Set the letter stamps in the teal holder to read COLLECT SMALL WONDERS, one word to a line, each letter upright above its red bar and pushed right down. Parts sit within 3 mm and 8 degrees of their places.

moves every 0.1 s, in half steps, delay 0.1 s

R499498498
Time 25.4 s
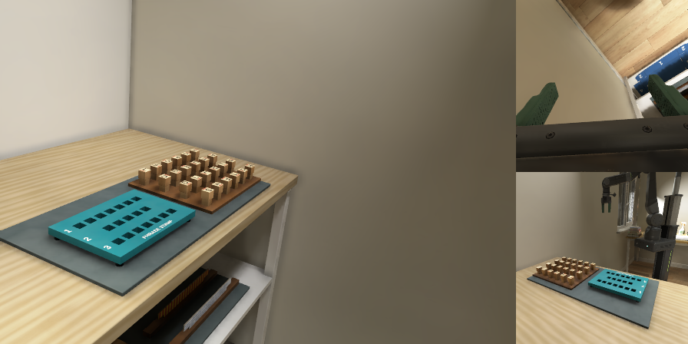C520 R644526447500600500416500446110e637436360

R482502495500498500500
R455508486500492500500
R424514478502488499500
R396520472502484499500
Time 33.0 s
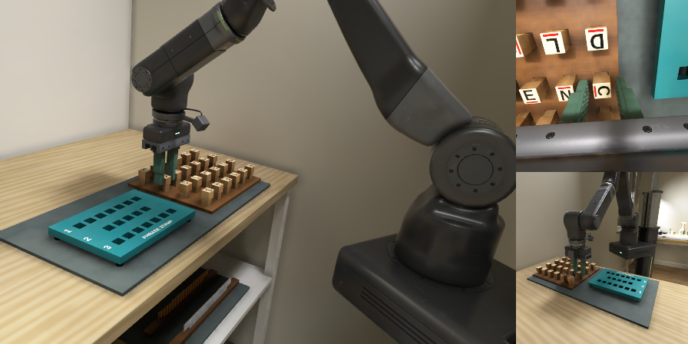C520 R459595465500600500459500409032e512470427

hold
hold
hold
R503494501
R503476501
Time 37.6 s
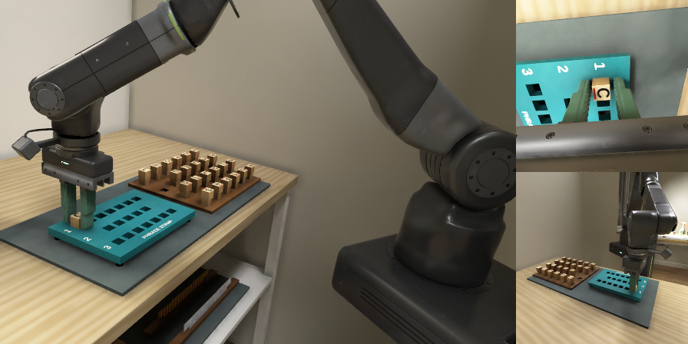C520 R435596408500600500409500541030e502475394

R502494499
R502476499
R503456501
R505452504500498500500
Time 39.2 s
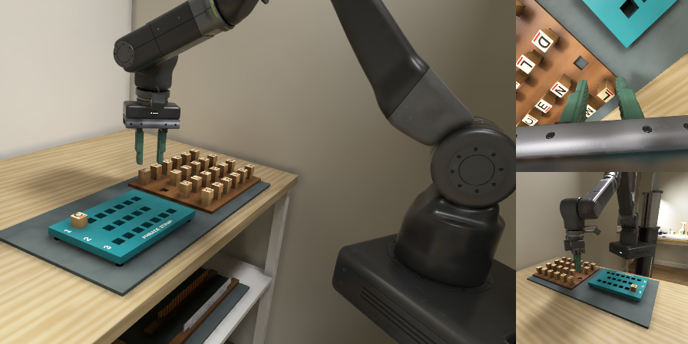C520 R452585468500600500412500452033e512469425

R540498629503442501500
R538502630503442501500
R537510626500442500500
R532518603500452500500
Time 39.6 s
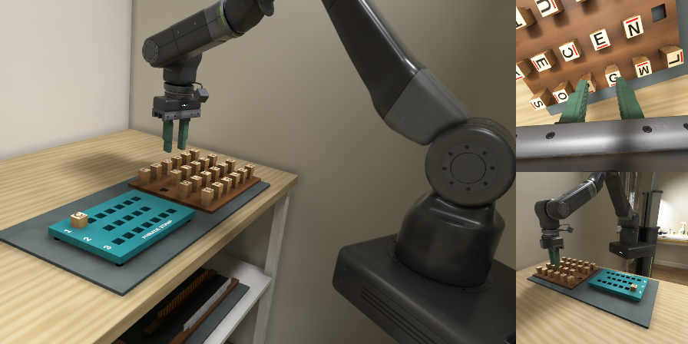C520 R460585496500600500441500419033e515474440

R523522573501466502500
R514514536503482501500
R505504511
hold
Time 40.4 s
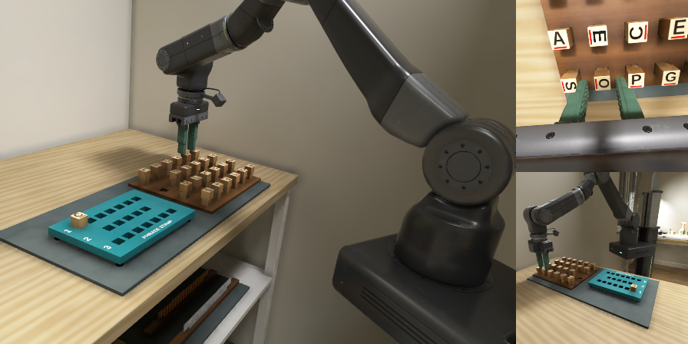C520 R463592510500600501459500409033e515481451

R502516499500500500467
R503506498
R502502499
hold
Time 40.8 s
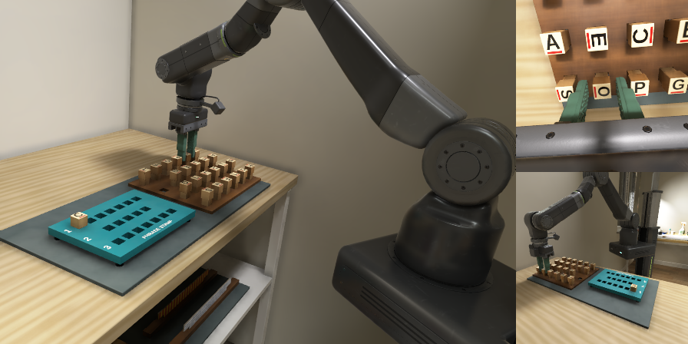C520 R463595510500600500459500409033e514484452

R502498499
hold
R502494499
R502476499
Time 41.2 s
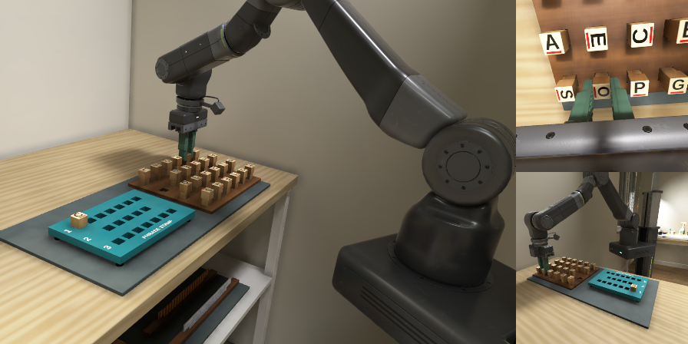C520 R463595510500600500459500409019e514484452

R502456499
R501438494500502500500
R500432488500506500500
R495444465500516500500
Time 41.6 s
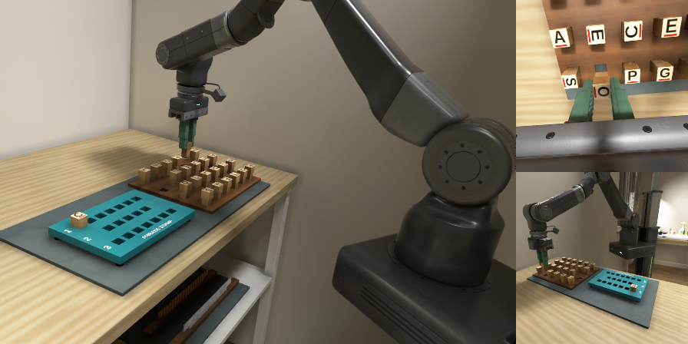C520 R463585509500600501458500409019e516480450

R486462438500528500500
R474480407500542500500
R470494386500552500500
R469500377498558501500
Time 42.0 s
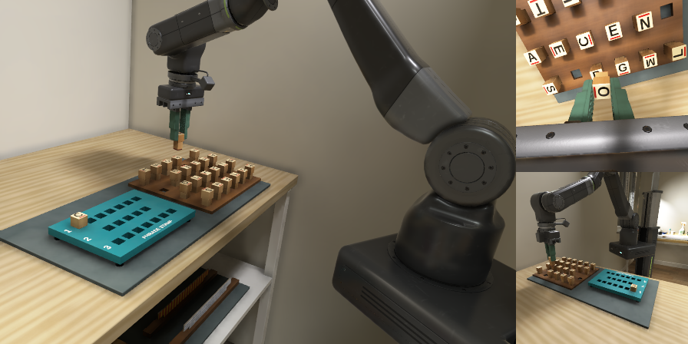C520 R459579494500600501437501422019e517472441

R470498375498560501500
R470498375498558501500
R468498376500558500500
R469498377500560500500
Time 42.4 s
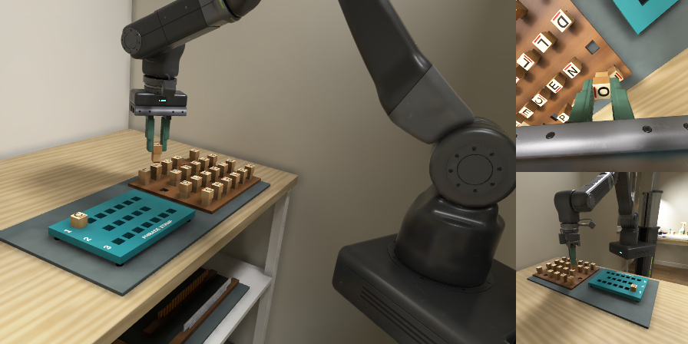C520 R452579467500600501410500456019e515466427

R469498377498560501500
R470498375498558501500
R468498376498558501500
R468502376500560500500
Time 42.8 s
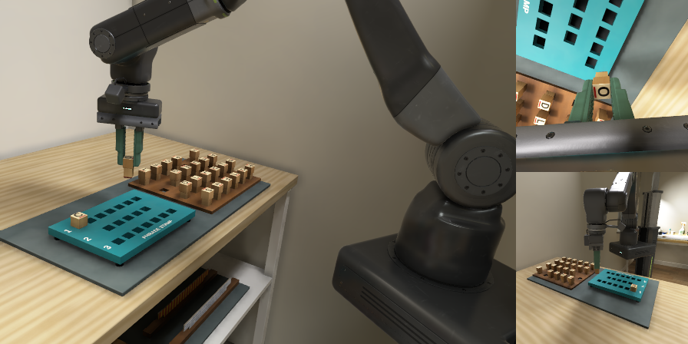C520 R444579440500600501400500498019e513464412

R471510381500558500500
R477518401498546501500
R484520430498534501500
R492512465498518501500
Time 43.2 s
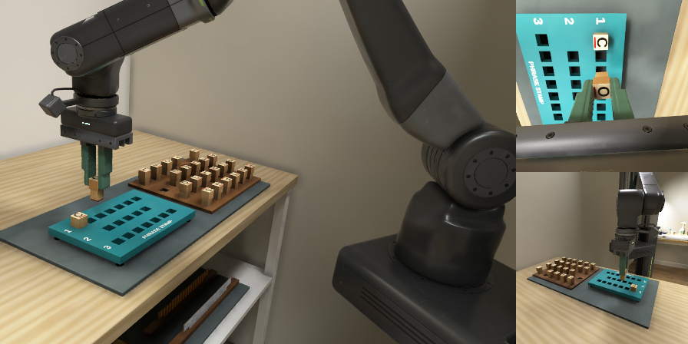C520 R438582416501600500407500536019e510466400

hold
hold
R503498501500500500500
hold
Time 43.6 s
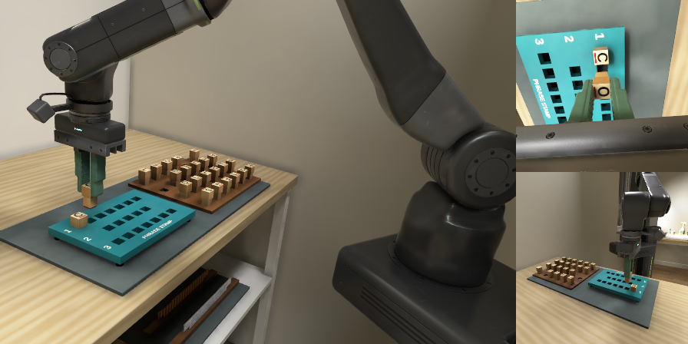C520 R437583414500600500408500540019e509467398

R502502499
R503516501
R503528501
R503530501
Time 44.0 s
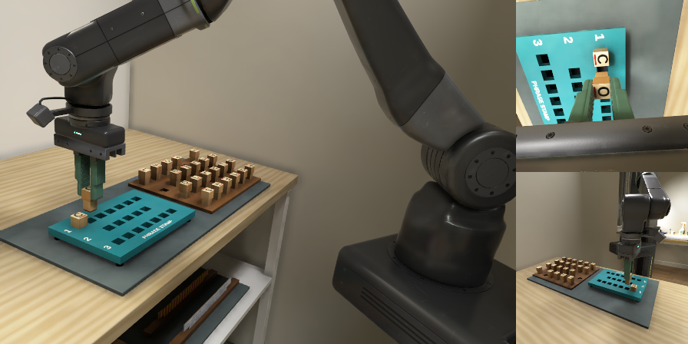C520 R438586414501600500409501540019e508468397

R502524499
R503520501
R503518501
R502520499
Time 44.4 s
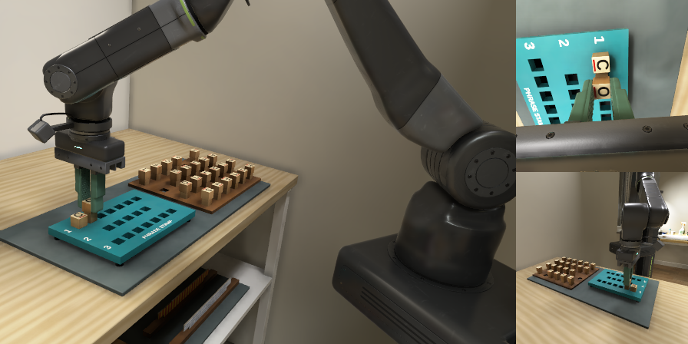C520 R437591414501600500408500540019e505471398

R502528499
R503528501
R503526501
R503520501
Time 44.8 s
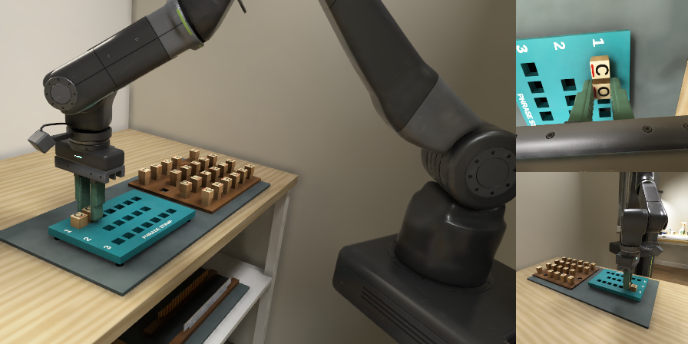C520 R437595414500600500408500540019e504473398

R502516499
hold
hold
R502508499500502500510
R502500499500502500514
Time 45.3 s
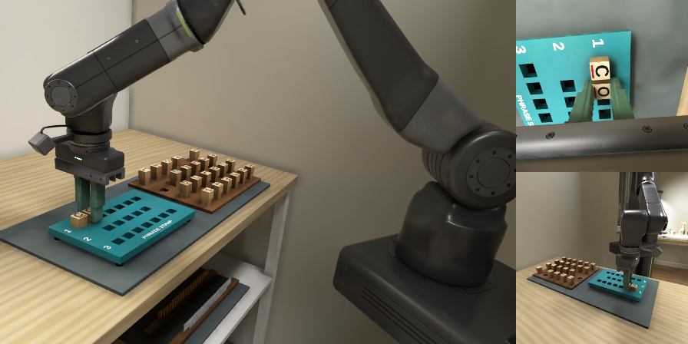C520 R437595414500600500408500540019e503474398

R502500499500500500500
hold
R503498501
R503492501
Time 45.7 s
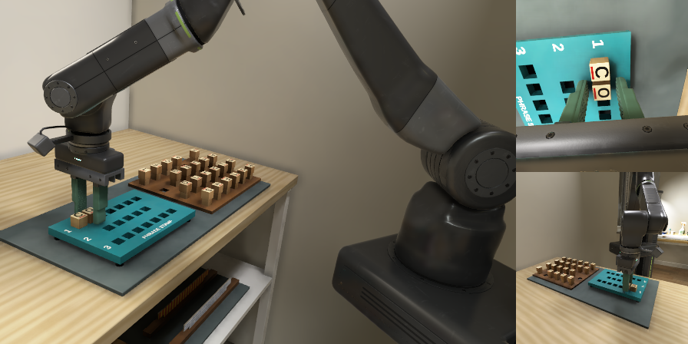C520 R437596414501600500409500541033e503474397

R503474501
R503456501
R504454502500498500500
R504464510500492500500
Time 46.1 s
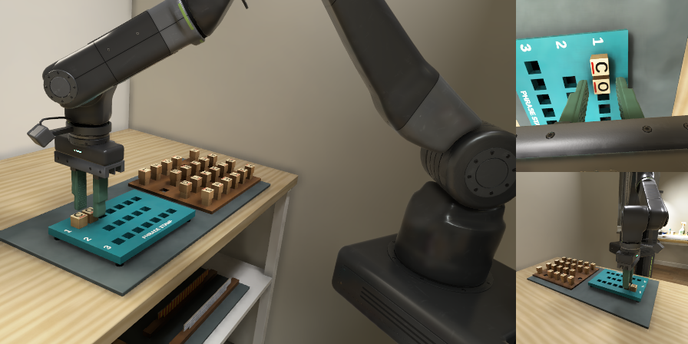C520 R437591414500600500409500541033e505471397

R507474529500478500500
R509482551500460500500
R513490577500440500500
R517496594500426500500
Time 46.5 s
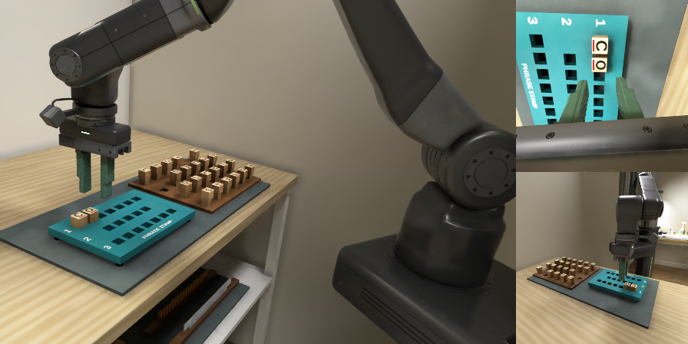C520 R438585420500600500403500525033e508468401

R518498602500420500500
R518498602500418500500
R518498602500418500500
R518500602500418500500
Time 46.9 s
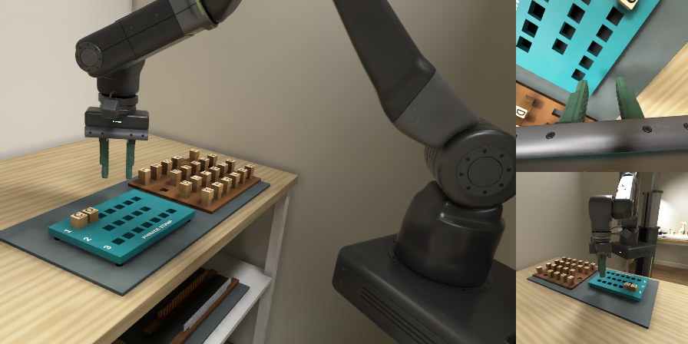C520 R441584441500600500405500468033e509469412

R518504602501418502500
R519510600501420502500
R514518581500434500500
R510522557502454499500
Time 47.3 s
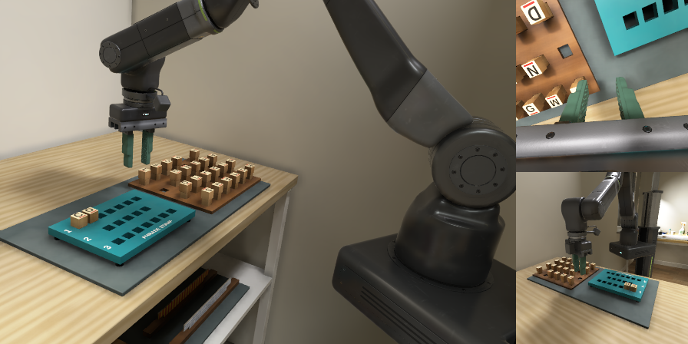C520 R445586463500600500440500420033e509472424

R507516529503476501500
R505504508501492502500
R503498498500498500500
hold
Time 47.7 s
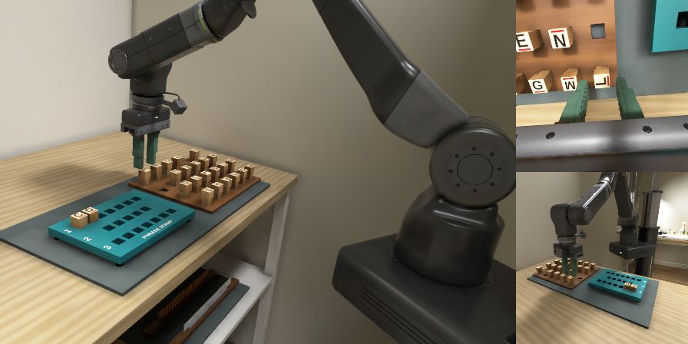C520 R446589471500600500459500409033e508475429

R502498499
R503500501
R503516501
R502530499
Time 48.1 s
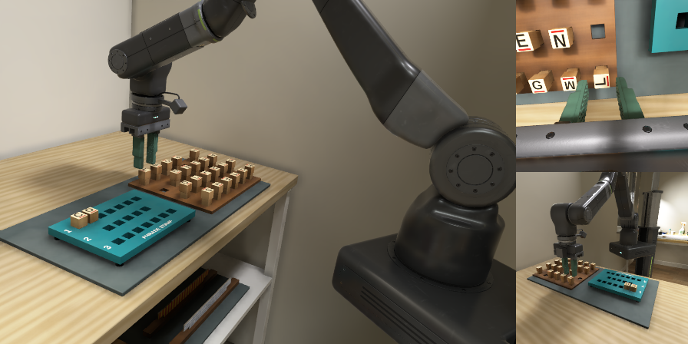C520 R446589471500600500459500409033e508475429

R502530499
R502518499500500500467
R503508498
hold
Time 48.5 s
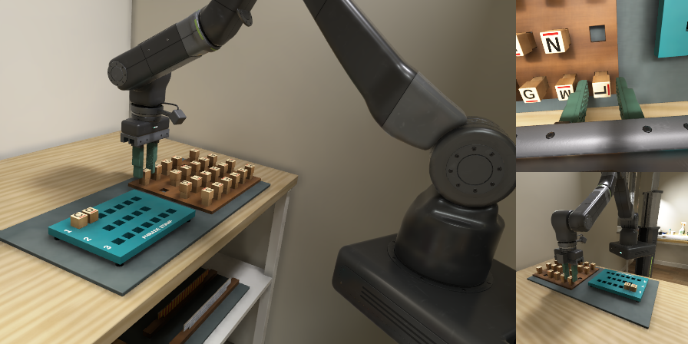C520 R446595471500600500459500409033e506478430

hold
hold
hold
R503494501
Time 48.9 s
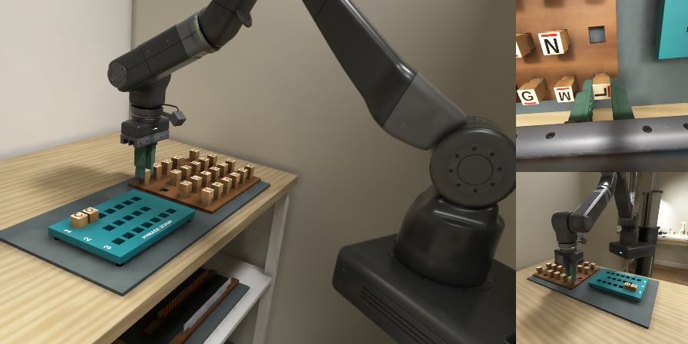C520 R446596471500600500459500409019e506479430

R503476501
R502456499
R502438496501498502500
R501432490500492500500
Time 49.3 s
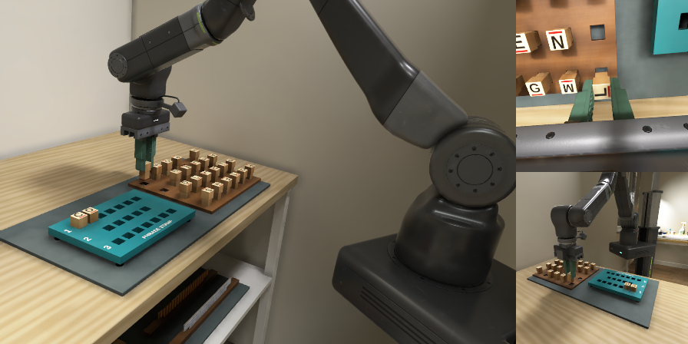C520 R446589471500600500459500409019e507476429

R500444474500478500500
R497462454500460500500
R494480431500440500500
R493494414500426500500
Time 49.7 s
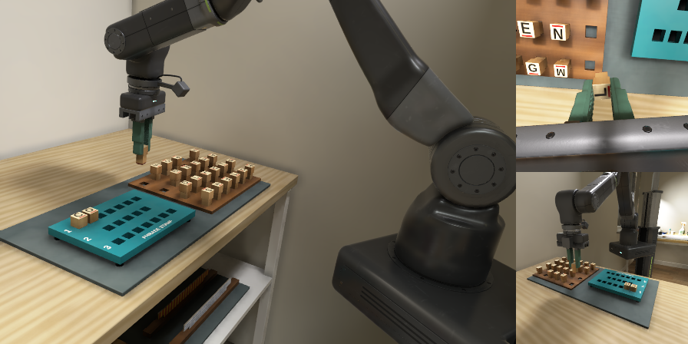C520 R445579464500600500481500402019e511469425

R490500407500420500500
R492498406500420500500
R490498407500420500500
R491498408498418501500
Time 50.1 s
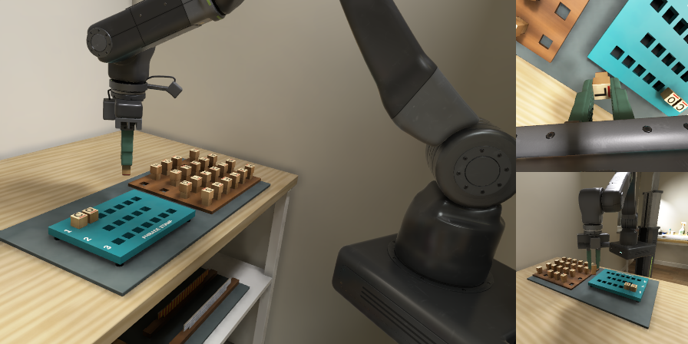C520 R443579444500600501539501408019e512466414

R493502407497418499500
R492508410500422500500
R493516426500436500500
R497520447500454500500
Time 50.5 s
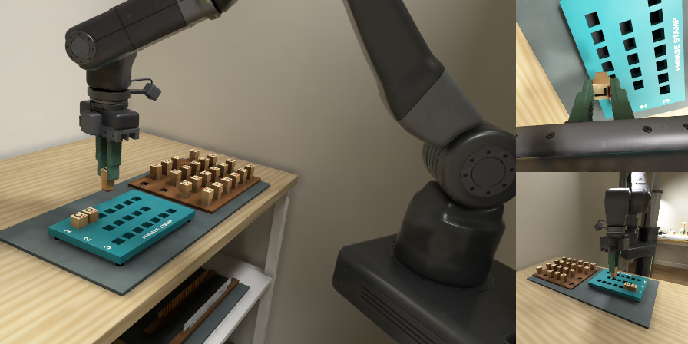C520 R440580424500600500584500445019e511465404

R500514474498476501500
R501504490498492501500
hold
hold
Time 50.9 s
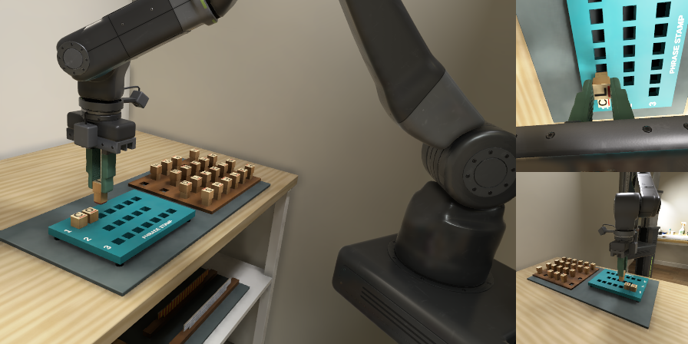C520 R440583419500600499591500459019e510466401

R501514502
R501530502
R503532501
R503524501
R503520501
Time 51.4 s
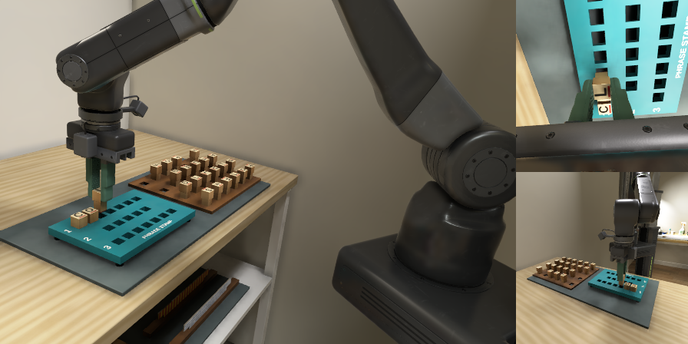C520 R440588419500600499591500459019e507469401

R503520501
R502520499
R502530499
R502534499
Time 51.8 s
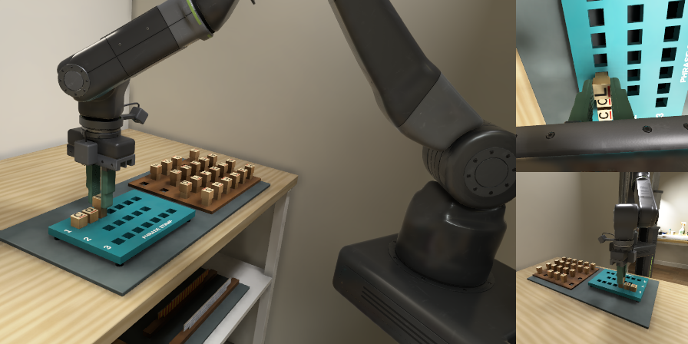C520 R440591419500600499591500459019e506470401

R503532501
R503526501
R503520501
hold
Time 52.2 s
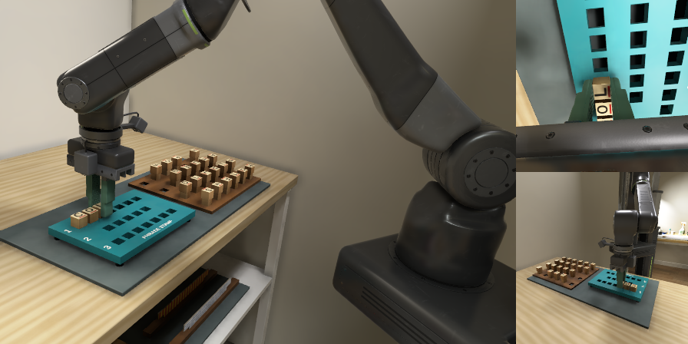C520 R440595419500600500591500459019e504473401

hold
R502508499500500500510
R502500499500500500514
R502498499
hold
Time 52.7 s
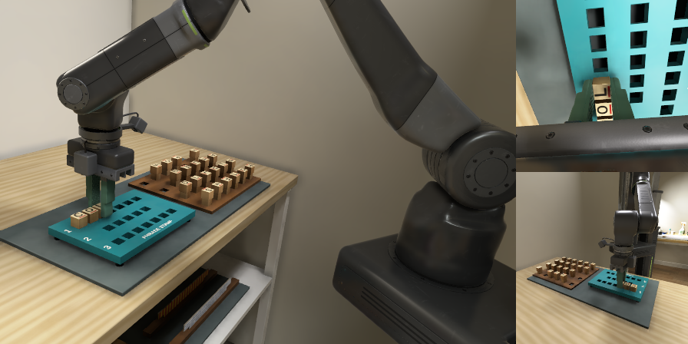C520 R440595419500600500591500459019e504473401

hold
R503494501
R503476501
R503456501
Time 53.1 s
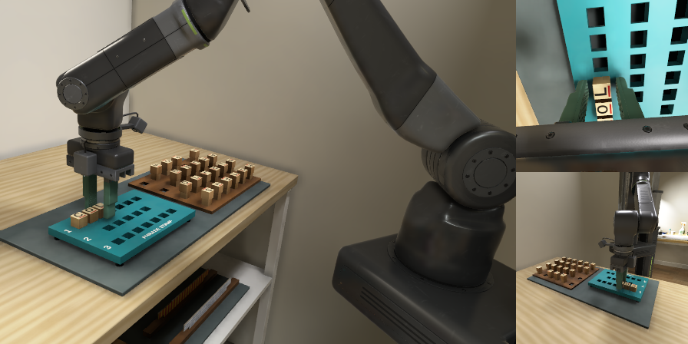C520 R440595419500600500591500459033e504472401

R507452503
R511462510
R525476532
R540484555
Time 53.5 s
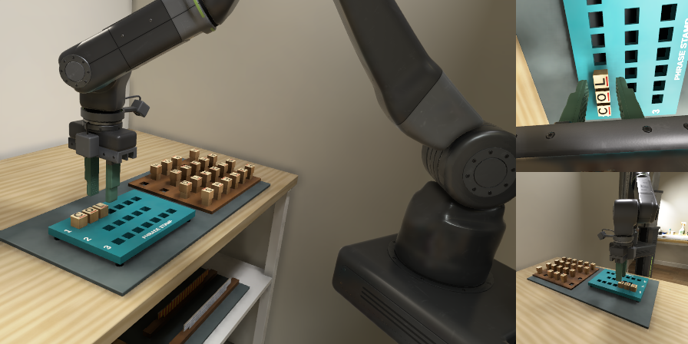C520 R441587420500600500591500459033e509468401

R562492582
R576494601
R583498611
R583500611
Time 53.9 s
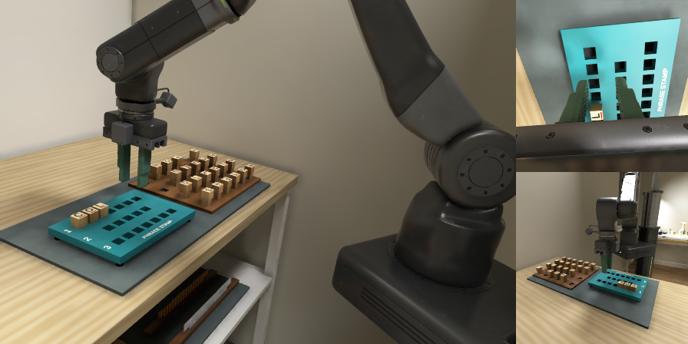C520 R452585437500600499591500459033e515462410

R583504611
R582508607
R568518587
R547524563
